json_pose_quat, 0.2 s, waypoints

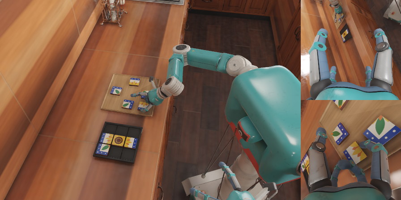R 483 -341 36, 57 -31 -76, -66 37 -65, 46, tips 0 -76 122, 36 0 123, 0 -17 79, -37 0 123. L 444 267 376, 14 -73 -67, -92 16 -37, 126, tips 0 73 123, 73 0 123, 0 -73 123, -73 0 123. Base. Camera 687 465 1076, -18 -61 -77, -96 28 0
{"right": {"position": [0.483, -0.341, 0.036], "rotation": [0.178, -0.477, 0.808, -0.297], "gripper": 0.046, "thumb": [0.000, -0.076, 0.122], "index": [0.036, 0.000, 0.123], "middle": [0.000, -0.017, 0.079], "ring": [-0.037, 0.000, 0.123]}, "left": {"position": [0.444, 0.267, 0.376], "rotation": [0.171, 0.532, -0.742, 0.370], "gripper": 0.126, "thumb": [0.000, 0.073, 0.123], "index": [0.073, 0.000, 0.123], "middle": [0.000, -0.073, 0.123], "ring": [-0.073, 0.000, 0.123]}, "base": [0.000, 0.000, 0.000]}

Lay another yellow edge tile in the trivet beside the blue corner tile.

{"right": {"position": [0.483, -0.341, 0.027], "thumb": [0.000, -0.077, 0.122], "middle": [0.000, -0.017, 0.080], "ring": [-0.036, 0.000, 0.124]}, "left": {"position": [0.443, 0.267, 0.376], "rotation": [0.171, 0.532, -0.742, 0.371]}, "base": [0.000, 0.000, 0.001]}
